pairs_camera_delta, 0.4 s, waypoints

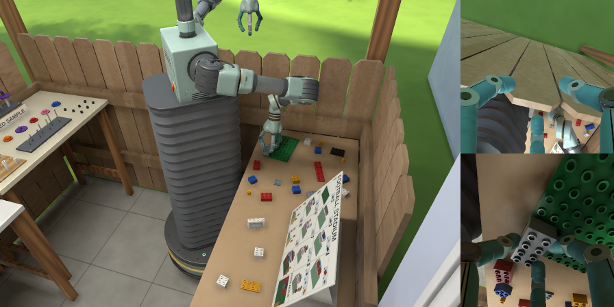R 195 -24 1556, -8 92 39, 86 26 -43, 33, tips 0 -30 146, 18 11 144, -18 12 144. L 97 -611 1570, 5 77 64, 88 -34 34, 59, tips 0 38 147, 33 -19 147, -33 -19 147. Base. Camera 1014, -5 -77 -64

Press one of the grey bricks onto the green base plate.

R: position x=+2 y=+0 z=+2 grip=-15 thumb thumb_x=+0 thumb_y=+14 thumb_z=-5 index index_x=+1 index_y=-8 index_z=-1 middle middle_x=-1 middle_y=-8 middle_z=-1 | L: position x=+0 y=+0 z=+0 grip=+1 thumb thumb_x=+0 thumb_y=+0 thumb_z=+0 index index_x=+0 index_y=+0 index_z=+0 middle middle_x=+0 middle_y=+0 middle_z=+0 | base forward=+0 left=+0 turn_left=+0.0
